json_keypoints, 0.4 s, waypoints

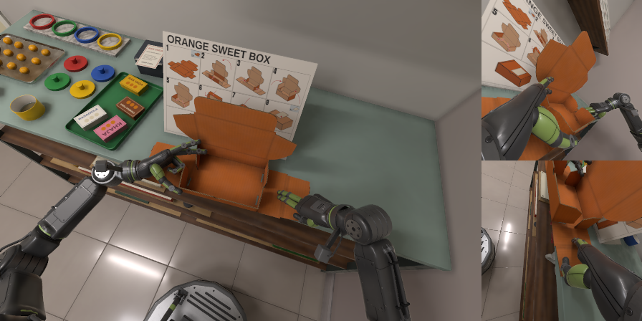R 530 -104 867, -5 -17 -98, 36 91 -18, 60, tips 24 75 101, 21 144 96, 8 156 98, -10 37 59, -21 38 54. L 465 244 927, 3 -99 -13, -97 0 -23, 96, tips 16 2 124, 27 -143 97, -4 -132 121, -10 -37 59, -21 -38 54. Base. Camera 299 24 1510, 43 18 -89, 49 -87 6
{"right": {"points": [536.0, -83.8, 984.9, 515.5, -140.7, 873.9, 544.4, -67.9, 859.8], "thumb": [23.7, 75.1, 100.7], "index": [20.7, 143.9, 95.7], "middle": [8.3, 155.7, 98.3], "ring": [-9.7, 37.5, 59.3], "little": [-21.1, 38.0, 54.3]}, "left": {"points": [461.5, 362.5, 942.6, 408.8, 243.6, 913.5, 521.5, 243.6, 940.8], "thumb": [16.2, 1.7, 124.1], "index": [26.7, -143.4, 97.1], "middle": [-4.4, -131.9, 121.1], "ring": [-9.6, -37.3, 58.8], "little": [-21.0, -37.8, 54.5]}, "base": [0.0, 0.0, 0.000]}

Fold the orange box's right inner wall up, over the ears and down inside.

{"right": {"points": [532.1, -79.3, 968.5, 510.3, -139.4, 861.7, 532.1, -79.0, 844.0], "thumb": [23.7, 76.2, 100.9], "index": [26.7, 143.9, 96.7], "middle": [-5.2, 146.9, 108.0], "ring": [-9.9, 38.0, 59.4], "little": [-20.7, 38.2, 54.6]}, "left": {"points": [458.9, 359.9, 926.5, 402.5, 241.1, 904.9, 517.3, 240.2, 921.5], "thumb": [15.8, 2.4, 124.0], "index": [27.0, -143.2, 96.9], "middle": [-13.8, -123.5, 124.4], "ring": [-9.7, -37.2, 58.4], "little": [-20.5, -37.9, 54.7]}, "base": [0.1, 0.0, 0.001]}
